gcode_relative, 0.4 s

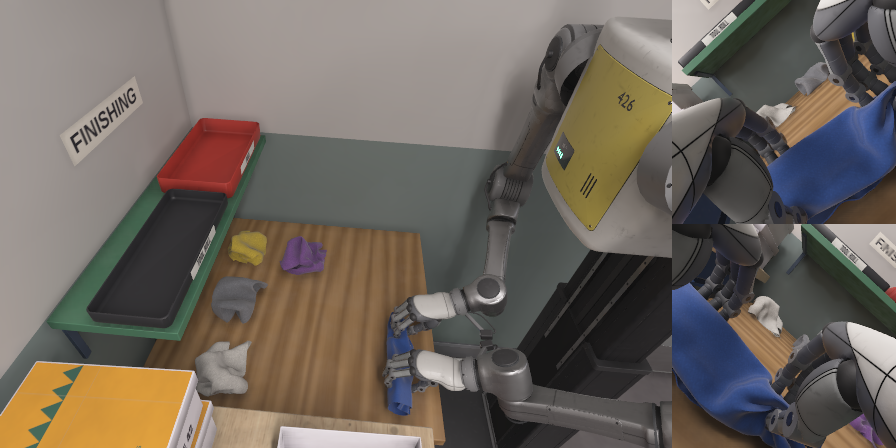R 337 13 46, 46 0 -89, 88 17 45, 12, tips 16 34 135, 25 65 136, 6 60 135, -11 56 131. L 343 141 48, 46 0 -89, -88 17 -45, 51, tips 13 -17 134, 25 -84 136, 6 -83 135, -11 -81 131. Base. Camera 495 572 885, 3 -75 -66, -100 -8 4

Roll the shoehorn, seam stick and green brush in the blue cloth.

T1 G91 G1 X-7.5 Y0.5 Z-1.3 A0.0 B2.8 C0.1 S0.0
T2 G91 G1 X-7.9 Y0.3 Z-3.7 A0.0 B2.8 C0.3 S35.4
